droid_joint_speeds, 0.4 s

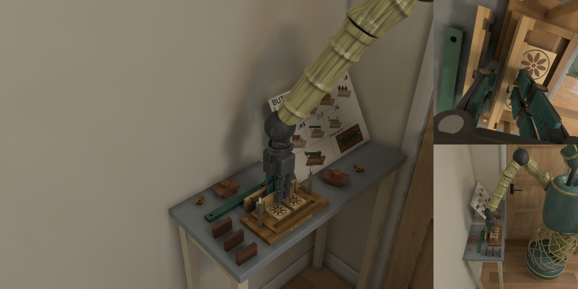R joints 138 -11 13 104 -2 -33 124, 714 -25 66, 0 -1 -100, -97 26 0, 29. Torso joints 643. Camera 301 778 805, 53 -66 -53, -80 -59 -6

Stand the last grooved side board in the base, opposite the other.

[0.14, 0.03, 0.01, -0.01, 0.03, -0.14, -0.03, 0.75, 0.000]
